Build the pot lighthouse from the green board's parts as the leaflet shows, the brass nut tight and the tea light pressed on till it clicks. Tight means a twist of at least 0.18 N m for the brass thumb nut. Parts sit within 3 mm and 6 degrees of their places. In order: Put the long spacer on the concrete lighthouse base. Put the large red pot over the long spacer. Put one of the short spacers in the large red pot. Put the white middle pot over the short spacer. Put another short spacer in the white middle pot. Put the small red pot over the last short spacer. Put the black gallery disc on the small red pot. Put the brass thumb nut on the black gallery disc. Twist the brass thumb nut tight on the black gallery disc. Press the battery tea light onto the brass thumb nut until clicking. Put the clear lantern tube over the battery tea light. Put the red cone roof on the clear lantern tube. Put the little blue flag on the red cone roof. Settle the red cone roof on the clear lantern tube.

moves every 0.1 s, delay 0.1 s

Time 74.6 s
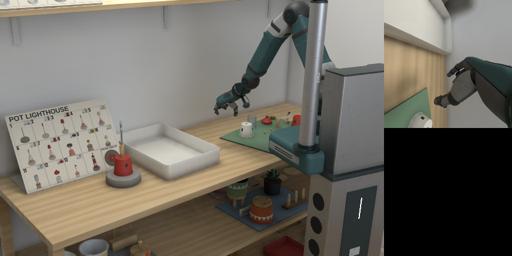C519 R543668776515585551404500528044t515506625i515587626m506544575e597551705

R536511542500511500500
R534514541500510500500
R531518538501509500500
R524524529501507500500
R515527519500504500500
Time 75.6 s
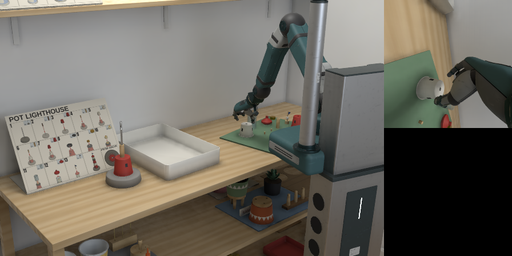C519 R564685801526585546413500549044t515506625i515587626m506544575e597563724

hold
hold
hold
R501505502
R503512505500501500500
R504516507
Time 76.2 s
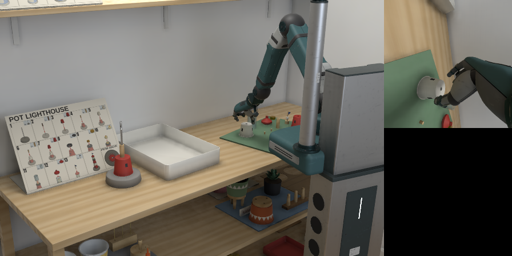C519 R565688802526585546413500550044t515507625i515587626m506544575e597565726

R505516507500501500500
R505513506500501500500
R503510505
hold
hold
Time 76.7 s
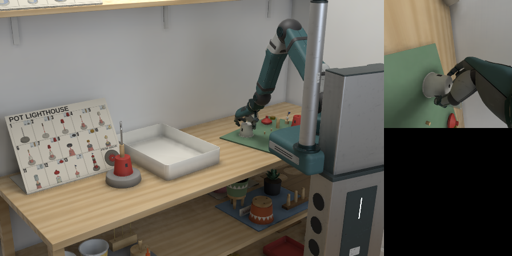C519 R566694805527585546414500551044t515506625i515587626m506544575e596570731

R501500500
Rt500505500i500496500
hold
Rt500505500i500496500
Rt500504500i500495500
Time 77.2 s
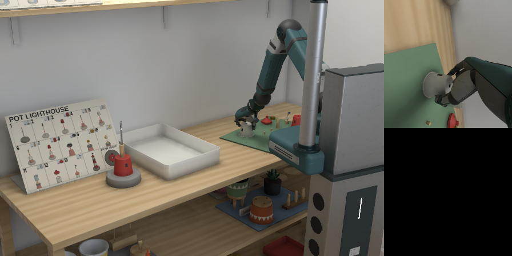C519 R567694805527585546414500551036t515512625i515582626m506544575e596570731

Rt500503500i500495500
Rt500503500i500495500
Rt501500500i500499500
Rt500502500i500498500m500500498
Rt500503500i500497500m500500497
hold
Rt500504500m500500497
Ri500497500m500500497
hold
Ri500496500
hold
